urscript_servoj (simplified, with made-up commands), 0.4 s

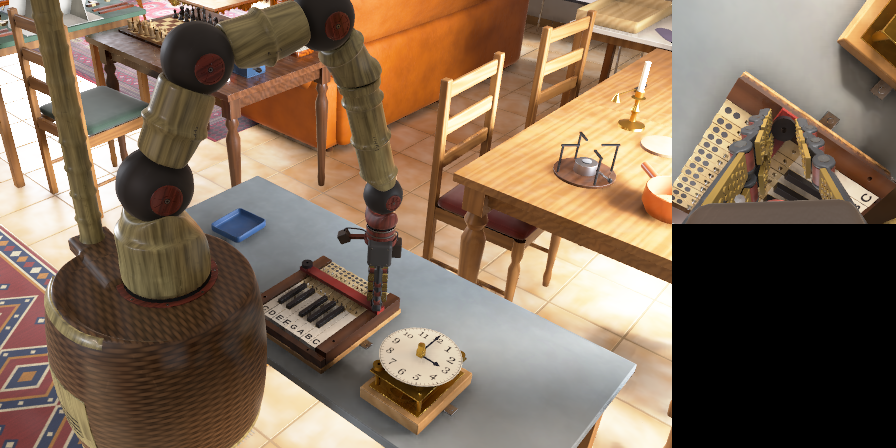R joints 9 25 46 94 0 15 34, 497 -76 83, 0 0 -100, -69 -72 0, 25. Torso joints 340. Base. Camera -384 -969 1095, 54 64 -54, 77 -64 2
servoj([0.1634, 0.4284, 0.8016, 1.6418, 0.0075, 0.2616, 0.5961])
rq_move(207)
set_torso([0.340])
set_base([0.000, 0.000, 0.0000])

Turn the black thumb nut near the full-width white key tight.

servoj([0.1608, 0.4285, 0.8038, 1.6396, -0.0074, 0.2623, 1.5251])
rq_move(255)
set_base([0.000, 0.000, 0.0001])
